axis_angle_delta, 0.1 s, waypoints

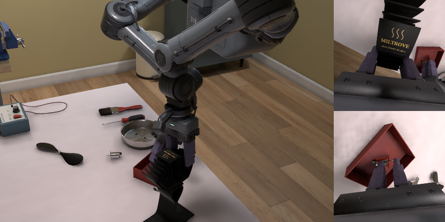R 297 94 813, 42 1 -91, 91 0 42, 20. L 319 286 955, -4 12 -99, 32 -94 -12, 49. Base. Camera 777 1084 1623, -40 -77 -50, -89 45 2

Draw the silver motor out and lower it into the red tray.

right position: -0.1 0.0 4.6; rotation: 0.49 0.82 -0.30 0.4
left position: 0.0 0.0 0.4; rotation: -0.99 -0.15 -0.01 0.5; gripper: 7.8
base: 0.0 0.0 0.0
